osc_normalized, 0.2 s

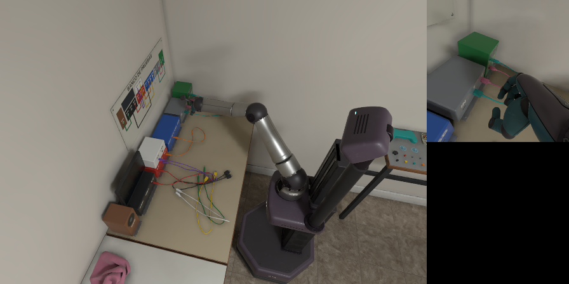R 680 -403 92, 37 -3 -93, 0 -100 3, 9, tips 17 30 106, 18 64 108, 6 43 74, -10 40 66, -22 39 59. Base. Camera 282 696 1220, 15 -61 -78, -97 -23 0

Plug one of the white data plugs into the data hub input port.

[-0.001, 0.007, 0.004, -0.004, 0.000, 0.000, 0.81, 0.000, 0.000, 0.000, 0.000, 0.000, 0.000, 0.000, 0.000, 0.000, 0.000, 0.000, 0.000, 0.000, 0.000, 0.000, 0.001, 0.235, -0.002]
